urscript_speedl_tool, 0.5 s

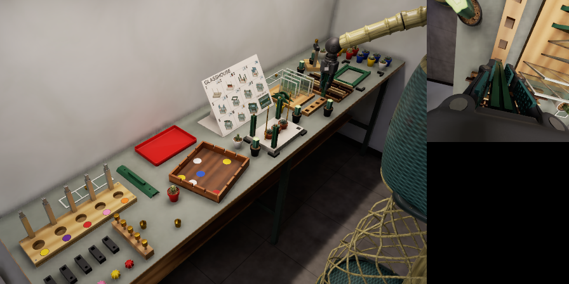R 617 1019 1798, 0 100 0, -72 0 69, 19. Base. Camera 1134, 0 62 79, 100 0 0

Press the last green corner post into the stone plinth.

speedl(in_tool([0.034, -0.007, -0.108, 0.00, 0.00, 0.00]), a=5)
rq_move(255)
set_base([0.000, 0.000, 0.000])
